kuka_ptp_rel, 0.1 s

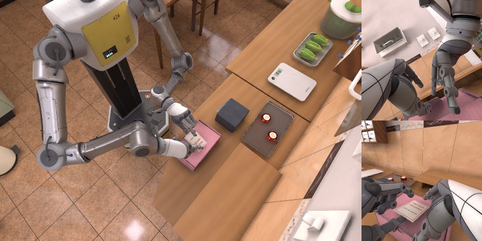R joints 38 49 -44 117 48 -47 61, 643 -89 91, -3 58 -81, 96 24 15, 71, tips 9 -9 134, 16 110 135, 7 47 80, -11 43 72. L joints 29 11 -59 101 -57 -68 82, 626 -58 113, 82 -11 -55, -56 -4 -83, 24, tips 14 -23 135, 16 -79 136, 7 -47 80, -11 -43 71. Torso joints 738. Base. Camera 806 -311 896, -29 31 -90, 74 67 -1

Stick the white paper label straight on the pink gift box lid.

R: GRIP(70.9)
L: PTP_REL {A1 0.22, A2 -0.14, A3 0.23, A4 -0.72, A5 -0.01, A6 0.26, A7 0.31}
L: GRIP(24.3)
